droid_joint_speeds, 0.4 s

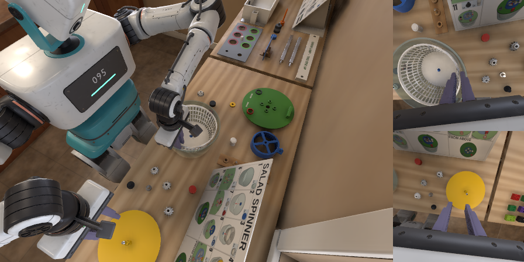R joints 107 66 -86 119 -74 104 -129, 370 -290 203, 0 0 -100, 6 -100 0, 36. L joints 111 12 -104 103 109 -82 91, 377 21 126, -1 10 -100, 9 -99 -10, 12. Torso joints 358. Base. Camera 594 -219 745, -26 44 -86, 87 49 -1

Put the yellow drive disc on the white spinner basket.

[-0.11, 0.07, -0.04, 0.00, -0.13, -0.09, -0.10, 0.72, 0.09, 0.04, 0.10, -0.04, 0.11, -0.13, -0.06, 0.59, 0.000, 0.000, 0.000, 0.000]
